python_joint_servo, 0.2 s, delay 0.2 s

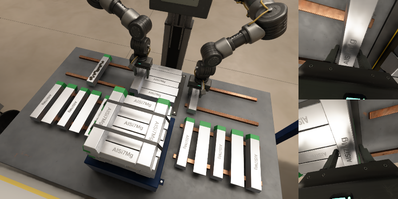R joints 95 12 -111 92 -69 4 -9, 525 -98 84, 0 1 -100, -1 -100 -1, 62. L joints 95 23 -125 96 -56 1 -19, 520 216 22, 0 0 -100, -2 -100 0, 54. Torso joints 788. Base. Camera 1132 115 788, -54 -15 -83, -29 96 2
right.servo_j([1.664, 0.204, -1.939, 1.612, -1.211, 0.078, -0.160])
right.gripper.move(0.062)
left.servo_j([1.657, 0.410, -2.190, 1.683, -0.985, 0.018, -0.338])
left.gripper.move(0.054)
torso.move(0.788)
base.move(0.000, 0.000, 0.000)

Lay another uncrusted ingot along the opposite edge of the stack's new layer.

right.servo_j([1.694, 0.212, -1.928, 1.639, -1.226, 0.097, -0.142])
left.servo_j([1.685, 0.418, -2.179, 1.712, -1.005, 0.027, -0.321])
left.gripper.move(0.044)
